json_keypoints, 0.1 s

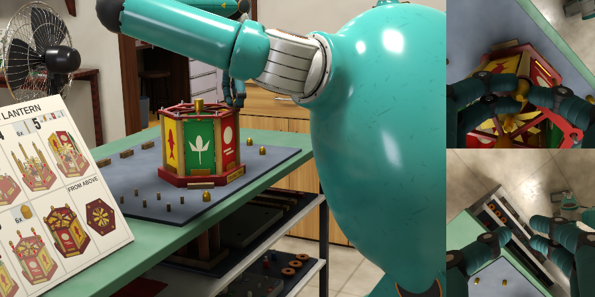R 331 -358 249, 0 0 -100, -98 19 0, 18, tips 0 -18 145, 12 17 146, -12 17 147. L 383 116 172, 7 -3 -100, -91 41 -8, 5, tips 0 14 129, 12 -10 131, -12 -6 129. Base. Camera -727 970 445, 78 -57 -26, -60 -80 -4
{"right": {"points": [330.8, -358.0, 368.7, 349.1, -361.8, 248.6, 312.0, -354.4, 248.7], "thumb": [0.0, -18.1, 145.3], "index": [11.5, 17.1, 146.4], "middle": [-11.5, 16.7, 146.8]}, "left": {"points": [373.9, 119.4, 291.4, 371.3, 120.9, 170.8, 394.1, 110.5, 172.8], "thumb": [0.0, 14.3, 129.1], "index": [11.5, -10.1, 130.7], "middle": [-11.5, -5.9, 129.2]}, "base": [0.0, 0.0, 0.000]}

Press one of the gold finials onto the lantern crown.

{"right": {"points": [331.5, -357.8, 368.6, 349.9, -361.6, 248.5, 312.4, -354.2, 248.6], "thumb": [0.0, -18.0, 145.2], "index": [11.5, 17.2, 146.4], "middle": [-11.5, 15.9, 146.8]}, "left": {"points": [374.8, 119.8, 281.5, 373.9, 120.8, 161.1, 392.1, 112.6, 162.5], "thumb": [0.0, -3.8, 118.2], "index": [11.5, 8.0, 119.8], "middle": [-11.5, 6.1, 122.3]}, "base": [0.1, 0.0, 0.000]}
